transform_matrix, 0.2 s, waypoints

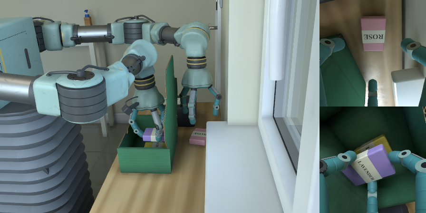R 490 3 854, 8 2 -100, -51 86 -2, 58, tips 0 -37 146, 31 18 146, -33 18 146. L 621 87 876, 0 -11 -99, 96 29 -3, 98, tips 0 57 146, 49 -28 146, -49 -29 146. Base. Camera 664 -863 1319, -16 90 -40, 99 14 -7
right matrix: -0.856 -0.511 0.079 0.490 -0.511 0.859 0.020 0.003 -0.078 -0.023 -0.997 0.854; gripper: 0.058; thumb: 0.000 -0.037 0.146; index: 0.031 0.018 0.146; middle: -0.033 0.018 0.146
left matrix: -0.296 0.955 0.002 0.621 0.950 0.295 -0.106 0.087 -0.102 -0.030 -0.994 0.876; gripper: 0.098; thumb: 0.000 0.057 0.146; index: 0.049 -0.028 0.146; middle: -0.049 -0.029 0.146
base: 0.000 0.000 0.000

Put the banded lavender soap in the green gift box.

right matrix: -0.856 -0.511 0.082 0.490 -0.511 0.859 0.021 0.003 -0.081 -0.024 -0.996 0.822; gripper: 0.043; thumb: 0.000 -0.027 0.143; index: 0.020 0.011 0.142; middle: -0.021 0.008 0.142
left matrix: -0.296 0.955 0.002 0.621 0.950 0.294 -0.105 0.086 -0.100 -0.029 -0.995 0.876; index: 0.050 -0.029 0.146
